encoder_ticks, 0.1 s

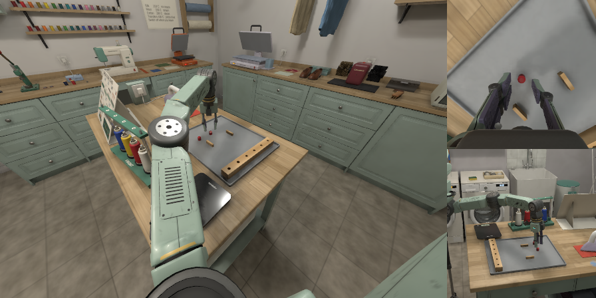R joints 0 106 96 40 77 92 160, 890 -247 940, 9 -3 -99, -34 -94 0, 40. Torso joints 615. Base. Head -24 40. Camera 234 -34 1355, 70 -31 -64, -40 -91 0
2047,3249,3144,2508,2927,3100,3864,40,615,0,0,2048,1777,2502

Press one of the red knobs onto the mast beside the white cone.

2045,3249,3143,2508,2927,3100,3865,40,615,0,0,2048,1778,2502
